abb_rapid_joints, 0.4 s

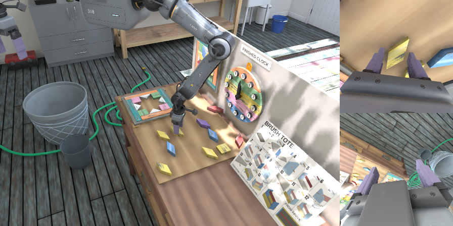R joints 129 11 -119 83 -75 41 158, 529 -77 635, 0 0 -100, 0 -100 0, 94. L joints 5 68 -92 102 -4 -34 5, 61 371 55, 0 0 -100, 100 5 0, 56. Torso joints 755. Base. Camera 1057 757 1034, -71 -31 -63, -41 91 1
T_ROB_R: MoveAbsJ [129.2,10.8,-119.3,83.1,-74.8,40.6,157.7], vmax, fine, tool0;
T_ROB_R: g_MoveTo 94.0;
T_ROB_L: MoveAbsJ [4.5,67.5,-91.7,101.8,-3.6,-34.3,5.3], vmax, fine, tool0;
T_ROB_L: g_MoveTo 55.9;
Set_torso [754.6];
Set_base [0.0,0.0,0.0];

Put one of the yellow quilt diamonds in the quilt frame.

T_ROB_L: MoveAbsJ [4.3,65.8,-91.6,99.3,-3.6,-33.7,5.3], vmax, fine, tool0;
Set_base [-0.1,0.0,0.0];
